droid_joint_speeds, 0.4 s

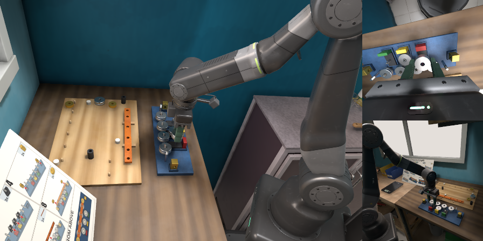R joints -2 30 99 0 51 -22, 481 -49 932, 0 0 -100, -42 91 0, 39. Torso joints 443. Base. Camera 335 555 1509, 18 -75 -64, -92 -36 17

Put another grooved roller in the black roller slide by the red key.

[0.00, 0.03, 0.01, 0.00, -0.04, 0.00, 0.73, 0.000, 0.000, 0.000, 0.000]
